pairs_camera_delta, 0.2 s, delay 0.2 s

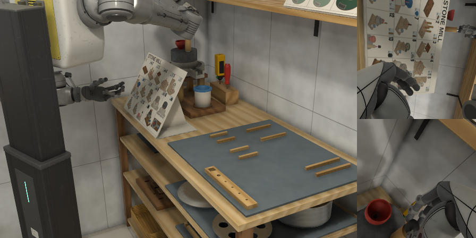R 44 -416 1977, 3 93 38, 74 -27 61, 11, tips 16 34 134, 32 60 135, 7 63 135, -11 46 60. L -265 -148 1698, 76 -33 -56, -65 -25 -72, 73, tips 11 -6 134, 26 -95 135, 7 -96 136, -11 -44 71. Base. Camera 1520, -3 -93 -37

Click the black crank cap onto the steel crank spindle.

R: position x=+0 y=-3 z=-2 grip=-11 thumb thumb_x=+2 thumb_y=+33 thumb_z=-14 index index_x=-11 index_y=-22 index_z=-11 middle middle_x=-1 middle_y=-12 middle_z=-6 ring ring_x=+0 ring_y=-1 ring_z=+1 | L: position x=+0 y=+0 z=+0 grip=+1 thumb thumb_x=+0 thumb_y=+0 thumb_z=+0 index index_x=+0 index_y=+0 index_z=+0 middle middle_x=+0 middle_y=+0 middle_z=+0 ring ring_x=+0 ring_y=+0 ring_z=+0 | base forward=+0 left=+0 turn_left=+0.0
